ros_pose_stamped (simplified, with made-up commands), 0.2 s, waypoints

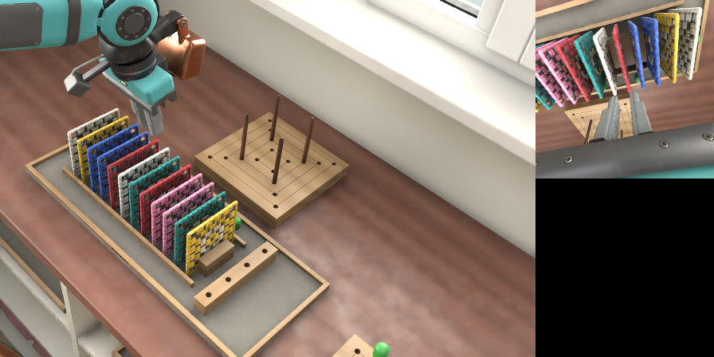R 528 -157 957, 21 -3 -98, 16 99 0, 16. Camera -34 -667 1593, 64 33 -70, 55 -83 11
pose: {position: {x: 0.5280, y: -0.1573, z: 0.9575}, orientation: {x: 0.079, y: 0.991, z: -0.009, w: 0.106}}
gripper: {position: 0.0164}

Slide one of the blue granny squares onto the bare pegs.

pose: {position: {x: 0.4937, y: -0.1244, z: 0.9415}, orientation: {x: 0.079, y: 0.992, z: -0.008, w: 0.094}}
